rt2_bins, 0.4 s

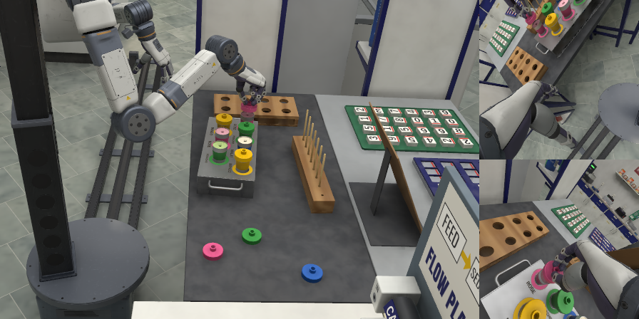R 524 -181 163, 2 4 -100, 100 9 3, 7, tips 17 37 123, 24 60 125, 6 59 124, -11 43 55, -22 42 50. L 267 82 130, -23 18 -96, -78 55 29, 96, tips 15 12 123, 21 -106 124, 4 -106 125, -13 -107 122, -28 -104 102. Base. Camera 1 -1544 953, 29 77 -57, 95 -30 7

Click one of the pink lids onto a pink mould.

0 125 128 113 127 124 128 255 128 128 128 128 128 128 128 128 128 128 128 128 128 128 128 128 128 128 128 128 128 0 128 128 128 128 128 128 128 128 128 128 128 128 128 128 128 128 128 128
